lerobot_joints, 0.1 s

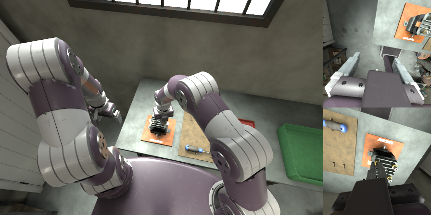R joints -40 40 31 77 0 32 -165, 396 90 988, 0 0 -100, -42 91 0, 9. L joints 31 -1 43 112 0 27 -31, 300 333 1084, -1 0 -100, 0 -100 0, 94. Torso joints 859. Base. Camera 11 17 1722, 54 11 -84, 21 -98 0
{"right_j1.pos": -39.6, "right_j2.pos": 39.6, "right_j3.pos": 31.2, "right_j4.pos": 77.3, "right_j5.pos": -0.1, "right_j6.pos": 31.8, "right_j7.pos": -165.1, "right_grip.pos": 10, "left_j1.pos": 30.9, "left_j2.pos": -1.1, "left_j3.pos": 43.2, "left_j4.pos": 111.7, "left_j5.pos": -0.1, "left_j6.pos": 26.5, "left_j7.pos": -30.6, "left_grip.pos": 100, "t1.pos": 859.1, "forward.pos": 0.0, "left.pos": 0.0, "turn_left.pos": 0.0}

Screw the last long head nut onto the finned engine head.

{"right_j1.pos": -39.6, "right_j2.pos": 39.8, "right_j3.pos": 31.3, "right_j4.pos": 77.2, "right_j5.pos": -0.1, "right_j6.pos": 31.6, "right_j7.pos": -165.1, "right_grip.pos": 0, "left_j1.pos": 30.9, "left_j2.pos": -1.1, "left_j3.pos": 43.2, "left_j4.pos": 111.7, "left_j5.pos": -0.2, "left_j6.pos": 26.6, "left_j7.pos": -30.5, "left_grip.pos": 100, "t1.pos": 859.1, "forward.pos": 0.1, "left.pos": 0.0, "turn_left.pos": 0.0}
